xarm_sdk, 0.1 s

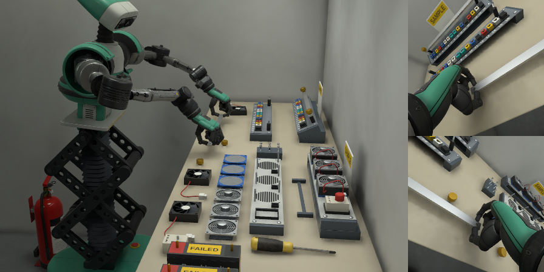R 475 -173 886, 1 1 -100, 100 -3 1, 6, tips 18 32 107, 20 60 108, 6 45 63, -10 42 56, -22 41 51. L 486 227 886, 1 1 -100, -100 4 -1, 6, tips 17 -32 107, 18 -60 108, 6 -45 63, -10 -43 56, -22 -42 51. Base. Camera 647 -1953 1509, -10 95 -31, 99 11 -1
right.set_servo_cartesian([474.6, -173.3, 886.2, 179.5, -0.5, 88.4])
right.set_gripper_position(52)
right.move_thumb(17.8, 31.9, 106.6)
right.move_index(19.6, 60.3, 108.0)
right.move_middle(6.3, 45.3, 62.8)
right.move_ring(-10.4, 42.5, 55.8)
right.move_little(-21.8, 41.5, 51.1)
left.set_servo_cartesian([486.5, 226.9, 886.0, -179.5, 0.5, -92.1])
left.set_gripper_position(50)
left.move_thumb(17.2, -31.9, 106.7)
left.move_index(18.4, -60.4, 108.2)
left.move_middle(6.4, -44.7, 62.8)
left.move_ring(-9.9, -43.1, 55.7)
left.move_little(-21.8, -41.9, 50.5)
base.move(0.0, 0.0, 0.0)

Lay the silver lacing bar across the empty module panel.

right.set_servo_cartesian([474.6, -173.4, 889.8, 179.6, -0.4, 88.4])
right.set_gripper_position(0)
right.move_thumb(19.3, 45.5, 99.4)
right.move_index(21.1, 45.4, 99.2)
right.move_middle(6.3, 44.5, 62.8)
right.move_ring(-10.7, 42.8, 55.3)
right.move_little(-21.0, 40.6, 51.6)
left.set_servo_cartesian([486.7, 226.8, 890.1, -179.5, 0.5, -92.0])
left.set_gripper_position(0)
left.move_thumb(19.4, -46.7, 98.9)
left.move_index(21.4, -45.4, 99.5)
left.move_middle(6.5, -44.8, 62.7)
left.move_ring(-10.2, -42.5, 56.0)
left.move_little(-21.1, -41.1, 51.2)
